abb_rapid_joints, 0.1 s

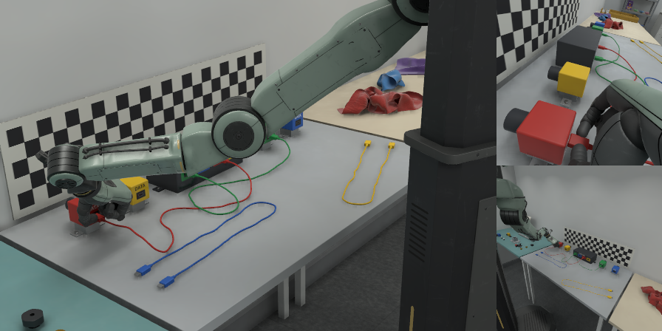R joints -65 47 38 -41 -98 142, 501 521 38, 38 14 -92, 35 -94 0, 3, tips 21 39 128, 24 69 131, 8 54 76, -14 52 67. Torso joints 621. Base. Camera -907 788 744, 84 -38 -39, -43 -90 -3
MoveAbsJ [-65.2,47.2,37.7,-41.3,-97.6,141.8], vmax, fine, tool0;
g_MoveTo 3.4;
Set_thumb [21.2,39.0,128.3];
Set_index [24.4,69.4,131.4];
Set_middle [8.3,53.6,76.1];
Set_ring [-13.6,51.8,67.0];
Set_torso [620.6];
Set_base [0.0,0.0,0.0];

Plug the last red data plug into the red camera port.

MoveAbsJ [-64.5,50.8,30.4,-40.7,-94.8,144.2], vmax, fine, tool0;
g_MoveTo 0.0;
Set_thumb [27.7,64.9,113.9];
Set_index [30.4,43.8,112.8];
Set_middle [8.3,53.6,76.2];
Set_base [0.1,0.0,0.0];
